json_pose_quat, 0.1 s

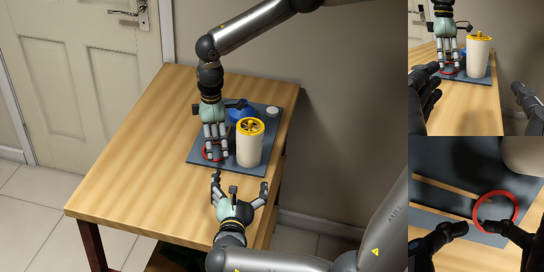R 607 -168 42, -5 2 -100, -43 90 3, 17, tips 0 -19 129, 23 99 132, 0 17 130, -23 102 130. L 467 53 106, 14 -99 -9, -99 -14 1, 103, tips 0 61 144, 23 -59 147, 0 -59 147, -23 -59 147. Base. Camera 280 896 1019, 24 -72 -66, -95 -31 -1
{"right": {"position": [0.607, -0.168, 0.042], "rotation": [0.020, 0.223, -0.975, -0.013], "gripper": 0.017, "thumb": [0.000, -0.019, 0.129], "index": [0.023, 0.099, 0.132], "middle": [0.000, 0.017, 0.130], "ring": [-0.023, 0.102, 0.130]}, "left": {"position": [0.467, 0.053, 0.106], "rotation": [0.444, 0.559, -0.482, 0.508], "gripper": 0.103, "thumb": [0.000, 0.061, 0.144], "index": [0.023, -0.059, 0.147], "middle": [0.000, -0.059, 0.147], "ring": [-0.023, -0.059, 0.147]}, "base": [0.000, 0.000, 0.000]}

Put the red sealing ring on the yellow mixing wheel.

{"right": {"position": [0.607, -0.167, 0.024], "rotation": [0.018, 0.222, -0.975, -0.013], "thumb": [0.000, -0.018, 0.129], "index": [0.023, 0.103, 0.129], "middle": [0.000, 0.016, 0.131]}, "left": {"gripper": 0.102, "thumb": [0.000, 0.062, 0.145]}}
